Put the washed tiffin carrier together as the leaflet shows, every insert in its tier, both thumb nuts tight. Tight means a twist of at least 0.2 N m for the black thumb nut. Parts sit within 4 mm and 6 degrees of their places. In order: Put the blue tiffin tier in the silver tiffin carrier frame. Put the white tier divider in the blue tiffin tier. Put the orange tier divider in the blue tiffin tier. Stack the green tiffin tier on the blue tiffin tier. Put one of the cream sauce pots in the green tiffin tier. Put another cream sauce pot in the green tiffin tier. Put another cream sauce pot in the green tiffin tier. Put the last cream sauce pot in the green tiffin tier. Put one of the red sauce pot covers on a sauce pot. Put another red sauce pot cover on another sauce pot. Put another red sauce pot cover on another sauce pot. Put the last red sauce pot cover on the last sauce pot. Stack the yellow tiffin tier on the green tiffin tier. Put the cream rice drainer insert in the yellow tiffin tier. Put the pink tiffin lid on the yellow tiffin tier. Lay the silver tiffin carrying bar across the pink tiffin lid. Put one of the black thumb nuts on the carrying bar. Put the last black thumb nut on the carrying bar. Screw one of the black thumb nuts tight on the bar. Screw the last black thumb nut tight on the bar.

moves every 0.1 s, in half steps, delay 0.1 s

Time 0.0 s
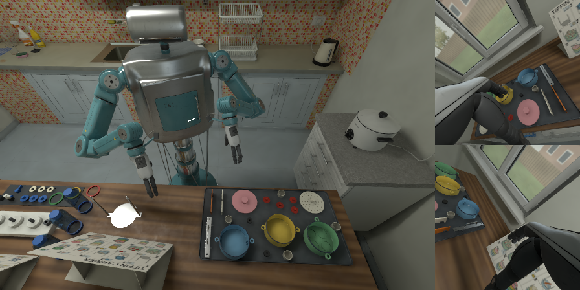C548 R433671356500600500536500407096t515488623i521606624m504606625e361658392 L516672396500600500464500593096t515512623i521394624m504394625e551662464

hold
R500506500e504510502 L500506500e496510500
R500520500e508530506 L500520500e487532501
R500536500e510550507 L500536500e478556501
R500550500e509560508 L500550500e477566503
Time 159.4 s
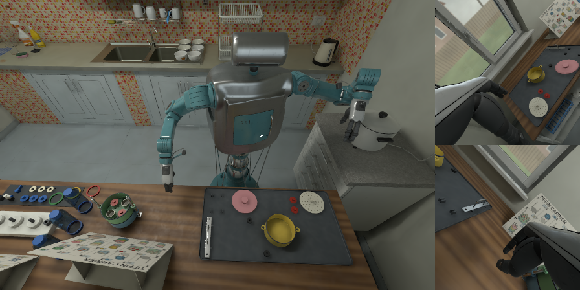C548 R445717375498600491505491400007t515531624i515563626m506543574e440674475 L639646405500600500525500597096t515512623i521394624m504394625e669649472

R610510487498476499500
R610512489497476501500
R610510487499474502500
R610510487499474502500
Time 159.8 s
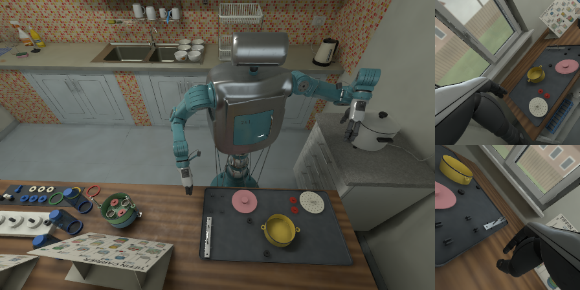C548 R468719373498599490523490403007t515531624i515563626m506543574e445681470 L639646405500600500525500597096t515512623i521394624m504394625e669649472

R609510486499476502500
R609512486499476502500
R610510487499474502500e548540455
R610510489499474502500e552536455
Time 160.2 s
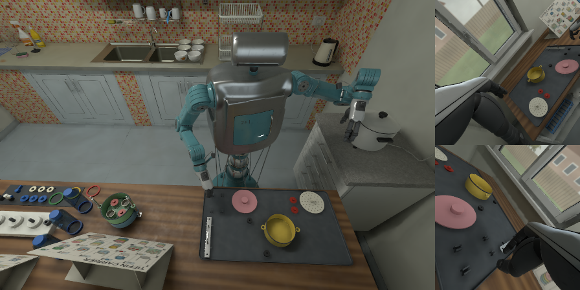C548 R491722370498599489540491409007t515531624i515563626m506543574e452689461 L639646405500600500525500597096t515512623i521394624m504394625e669649472

R610510487497476501500e546532450
R610510487497476501500e528524436
R609512486499476502500e530522432
R609510486499476502500e531518429
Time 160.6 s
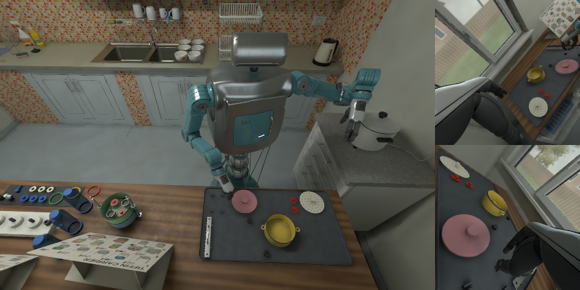C548 R517724367498599487557490419007t515531624i515563626m506543574e463697446 L639646405500600500525500597096t515512623i521394624m504394625e669649472

R610510487499474502500e532514422
R610510489498474504500e529508414
R610510489499476502500e531502409
R609510486499476502500e532494403
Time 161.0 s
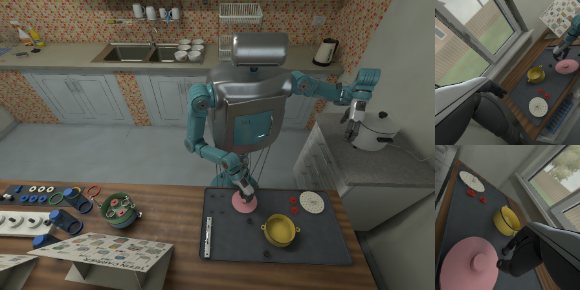C548 R537726365498599486570492429007t515531624i515563626m506543574e469699434 L639646405500600500525500597096t515512623i521394624m504394625e669649472

R610510487499476502500e535486395
R610512487499474502500e540478393
R609512486499474502500e555474408
R609510486499476502500e573474434
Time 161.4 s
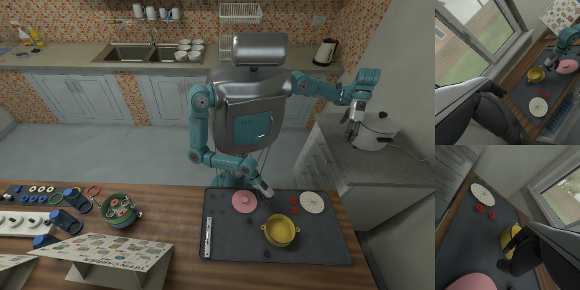C548 R563729361497599484583493444007t515531624i515563626m506543574e480695408 L639646405500600500525500597096t515512623i521394624m504394625e669649472

R610510487499476502500
R612510488499476502500
R611508490499476502500e589454447
R600508491499478502500e576444441
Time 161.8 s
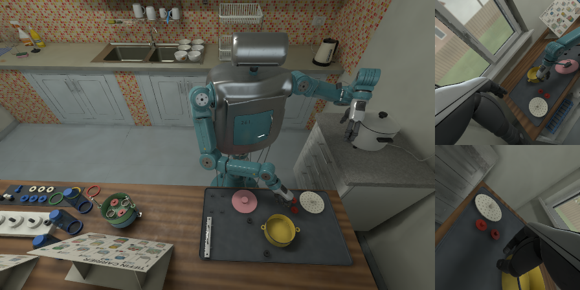C548 R583731359497598483590495458007t515531624i515563626m506543574e494691401 L639646405500600500525500597096t515512623i521394624m504394625e669649472

R578506491500482500500e562446453
R551504494503488499500e544462475
Re520482489
R504500500
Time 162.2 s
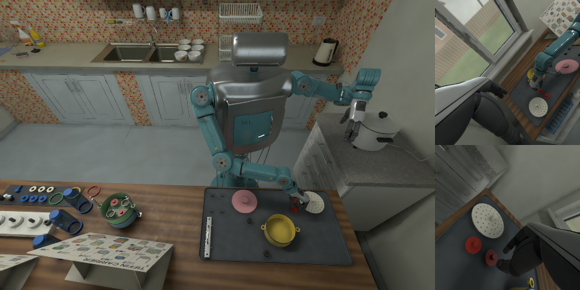C548 R599732357498598482595497470007t515531624i515563626m506543574e508680391 L639646405500600500525500597096t515512623i521394624m504394625e669649472

hold
hold
R501518503e501498498
R500534504e501496494
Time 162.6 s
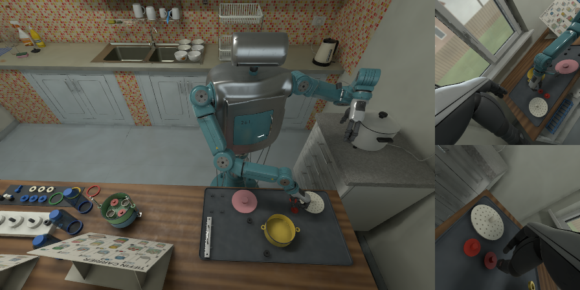C548 R600732357498598483595497470007t515531624i515563626m506543574e508680391 L639646405500600500525500597096t515512623i521394624m504394625e669649472

R499538502e501494492
R500530500e504492491
R500518500e502492495
hold
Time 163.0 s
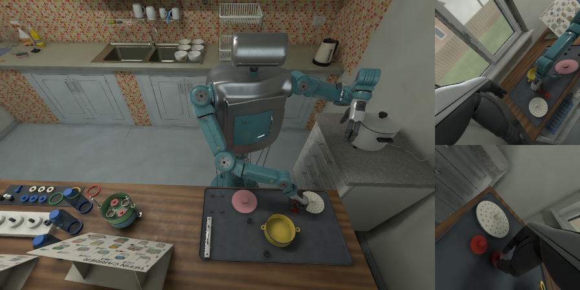C548 R600739358498598483595497470007t515531624i515563626m506543574e509678390 L639646405500600500525500597096t515512623i521394624m504394625e669649472

hold
hold
R500502500498500499500t500501501i501496500
Rt500504501i501494500e496498494
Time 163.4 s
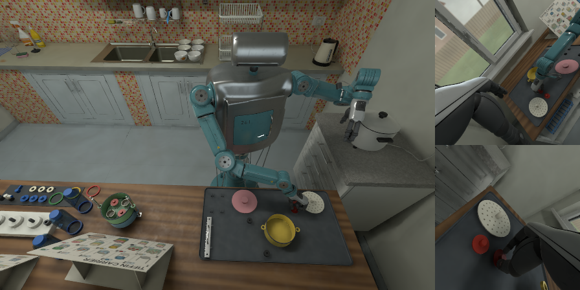C548 R600740358498598483595496470007t515531624i515563626m506543574e509678389 L639646405500600500525500597096t515512623i521394624m504394625e669649472

Ri501494500
Rt500503499i500496499
Rt501506498i501494498m500500499
Rt501509497i501492497m501500497
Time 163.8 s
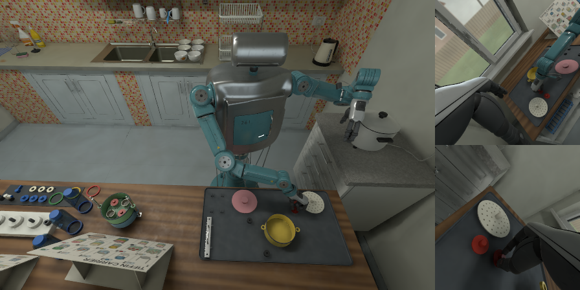C548 R600739358499598482595496470003t515533625i516558626m506543574e509677388 L639646405500600500525500597096t515512623i521394624m504394625e669649472

Rt501508497i501492497
Rt501509498i501491497m500500497
Rm500500497
Rm500500497
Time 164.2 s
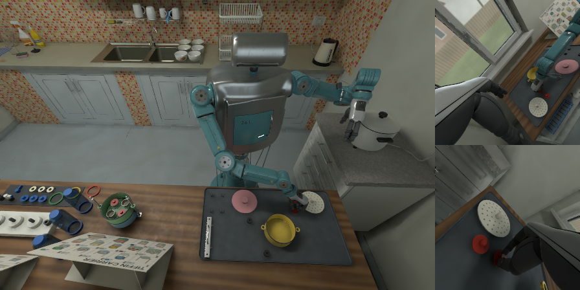C548 R600740358499598482595496470001t515534624i516557625m507543571e509678389 L639646405500600500525500597096t515512623i521394624m504394625e669649472

hold
R498488499m500500497e493492490
R496464500e484480471
R476450500501504498500e460480461
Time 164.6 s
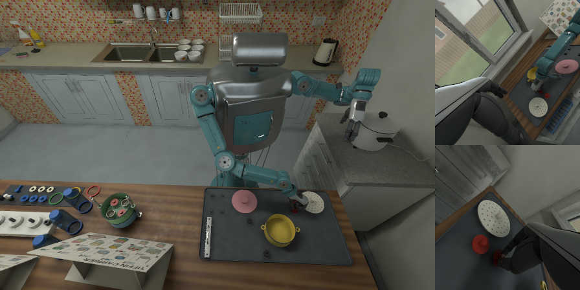C548 R600739358498598482595496470001t515535624i516557625m507544568e508677388 L639646405500600500525500597096t515512623i521394624m504394625e669649472

R439454504501508498500t501506498i501494498m500500497e428496466
R410466506502512501500t501505498i501495498m500501498
R395476506502514501500t501506498i501494498
R391486505502516501500t501507498i501493498
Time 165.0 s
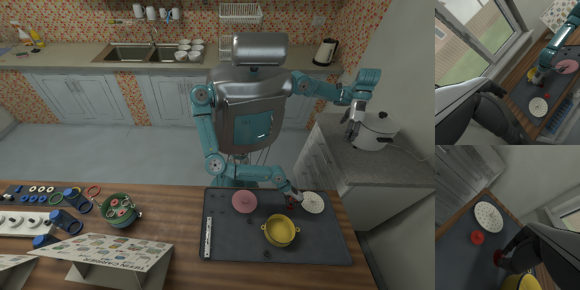C548 R586729359498598483593496464002t515534624i516557625m507544564e489677381 L639646405500600500525500597096t515512623i521394624m504394625e669649472

R391488505502516501500t501508498i501492498m500500499
R391488505502514501500t501509497i501491497
R390488507500514500500e397494512
R390488507500516500500m500501499e398488514
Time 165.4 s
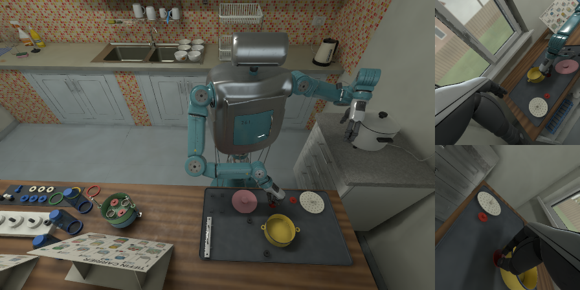C548 R566727359497599484589496455002t515534624i516557625m507544564e473678382 L639646405500600500525500597096t515512623i521394624m504394625e669649472

R390488507502516501500
R391490505502516501500
R391488505502516501500
R391488505502514501500
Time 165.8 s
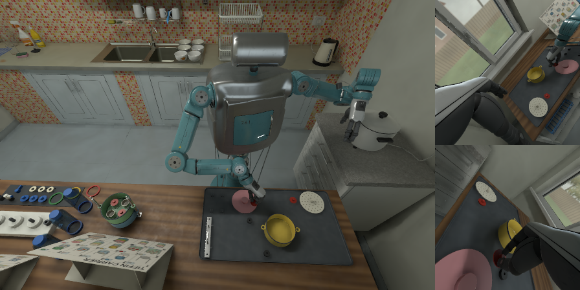C548 R543724361495599484584495445002t515534624i516557625m507545563e452675387 L639646405500600500525500597096t515512623i521394624m504394625e669649472

R391488505502514501500
R391490505502516501500
R390490507500516500500t500506498i501495498e416434542
R391488505500514500500t500505499m500499501e421424542
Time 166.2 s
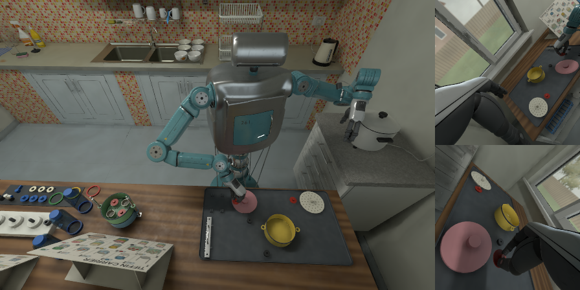C548 R517721362494599486576496435002t515534624i516557625m507545563e428662397 L639646405500600500525500597096t515512623i521394624m504394625e669649472

R392488507502514501500t500504499i500497499m500499502e429416543
R393488506501516503500m500499503
R391488505499516502500m500499503
R390488507500514500500
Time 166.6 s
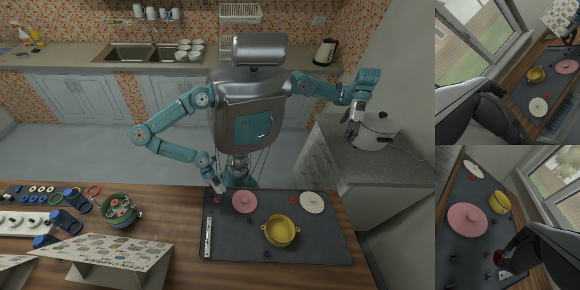C548 R497719363492599487570496428002t515534624i516558625m507544565e417648404 L639646405500600500525500597096t515512623i521394624m504394625e669649472

R390488507500514500500
R391488505500516500500
R391490505502516501500
R390490507502516501500e492416538
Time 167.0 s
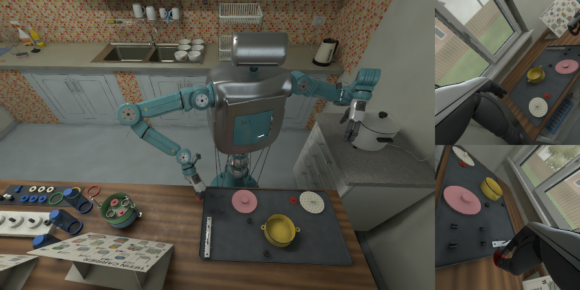C548 R474716364491599487562496421002t515534624i516558625m507544567e409627413 L639646405500600500525500597096t515512623i521394624m504394625e669649472

R390488507499516502500e497432542
R391488505499516502500
R390488507501514503500
R390488507502514501500
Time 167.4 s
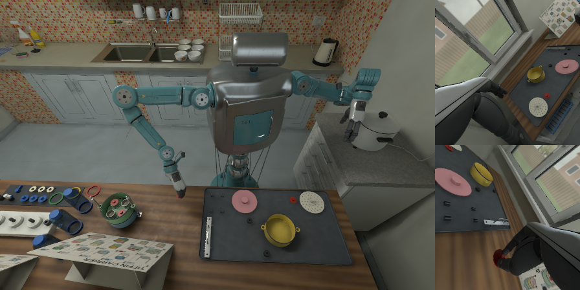C548 R451714365489599489553496415002t515534624i516558625m507544567e408612421 L639646405500600500525500597096t515512623i521394624m504394625e669649472

R390488507500516500500
R391488505499516502500
R391488505499516502500
R391488505499516502500
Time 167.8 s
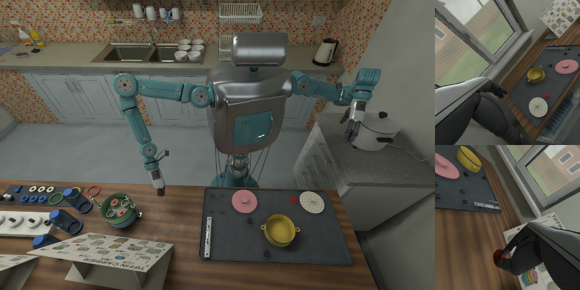C548 R428711367487599490543497410002t515534624i516558625m507544567e408607433 L639646405500600500525500597096t515512623i521394624m504394625e669649472

R390488507499516502500
R390488507499516502500i501495499m500500501
R391488505499514502500t501506499
R392488503499514502500i501494498m500501499
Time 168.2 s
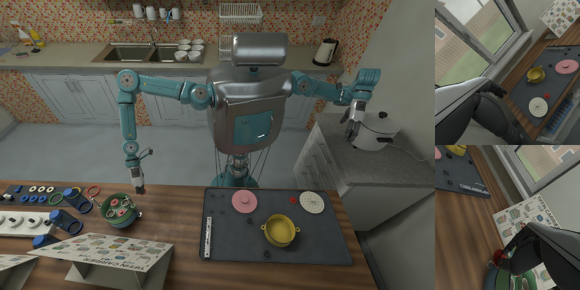C548 R405709368485599491532496405002t515534624i516558625m507544567e407610443 L639646405500600500525500597096t515512623i521394624m504394625e669649472

R391488500499516502500t501507498i501493497m500501498
R398488484499514502500t501508497i501492497m500500497e493532486
R409490458499512502500t501509497i501492497m500500497e493532462
R433492429499510502500
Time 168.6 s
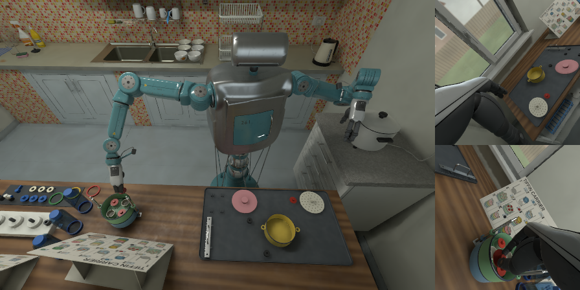C548 R383706367484598492523496403002t515534624i516557625m507544565e407615444 L639646405500600500525500597096t515512623i521394624m504394625e669649472

R465496406
R490512408m500501499
R500538435
R501552463
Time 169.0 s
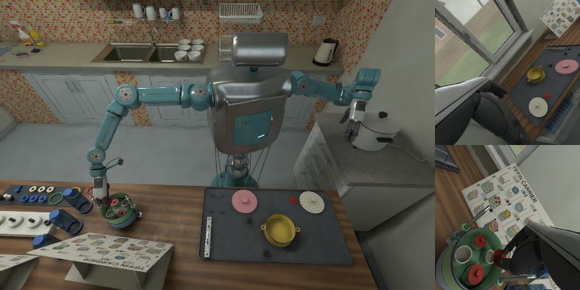C548 R374706350484598493519496402002t515534624i516557625m507545563e406621428 L639646405500600500525500597096t515512623i521394624m504394625e669649472

R500552485t501507498i501493498
R499538497t501505499i501496499m500499501
R499518502500500500500t500504499i500497499m500499502
Rm500499503
